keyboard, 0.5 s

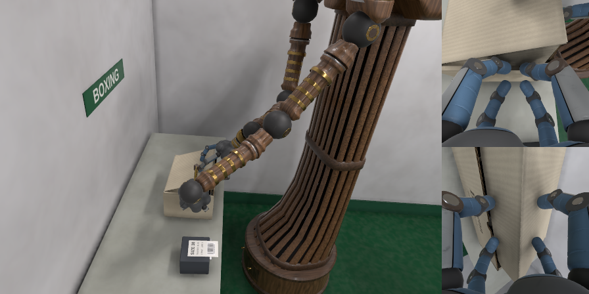R -5 845 1186, -63 78 3, -52 -45 73, 98, tips 0 -58 178, 60 1 179, 1 60 179, -60 0 179. L -54 884 1025, 3 70 72, 73 -50 46, 29, tips 0 24 179, 25 2 179, 0 -25 179, -25 0 179. Base. Camera 1827, 3 52 85, 100 -6 0

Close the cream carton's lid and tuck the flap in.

R> x7 thumb 0 -2 0 index 2 0 0 middle 0 3 0 ring -2 0 0 L> a2 r6 s2 i1 index -1 -1 0
